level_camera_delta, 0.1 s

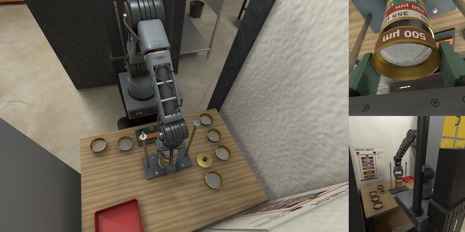R 28 616 274, -3 99 16, -98 0 -19, 81. Base. Camera 807, 6 82 57, 100 -8 0

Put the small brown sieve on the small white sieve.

R499511503500499501490 B500500500
